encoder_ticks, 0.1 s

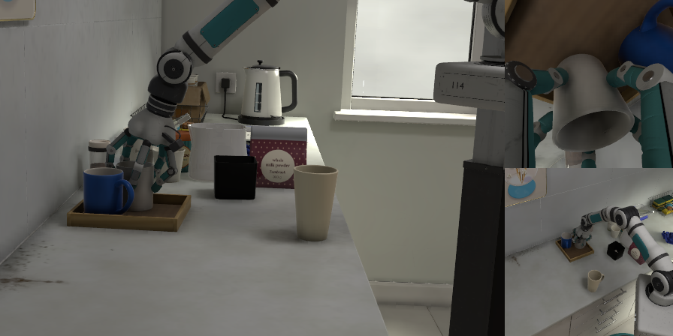R joints 49 66 66 -7 28 17, 538 -576 75, 17 -29 -94, 46 -82 34, 78, tips 0 -49 146, 43 -15 146, 28 37 146, -27 37 146, -43 -14 146. Torso joints 781. Camera 1503 757 429, -69 -70 -20, -72 69 4
2608,2798,2804,1970,2369,2239,78,0,-49,146,43,-15,146,28,37,146,-27,37,146,-43,-14,146,781

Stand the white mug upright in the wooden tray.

2608,2800,2801,1970,2371,2239,80,0,-50,146,44,-15,146,28,39,146,-28,39,146,-44,-14,146,781
